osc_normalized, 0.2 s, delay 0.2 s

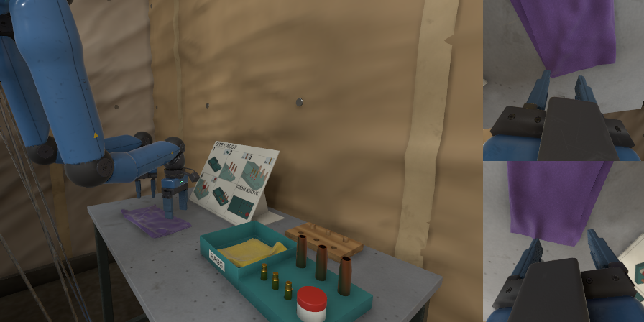R 440 -75 58, 0 0 -100, 91 41 0, 80. L 454 163 63, 0 0 -100, -83 55 0, 46. Base. Camera -63 -849 399, 72 67 -18, 68 -73 0

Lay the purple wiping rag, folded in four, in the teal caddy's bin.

[-0.014, 0.050, 0.015, -0.001, -0.001, -0.212, -0.71, -0.044, 0.042, 0.033, -0.001, -0.001, 0.225, 0.03, 0.000, 0.000, 0.000]
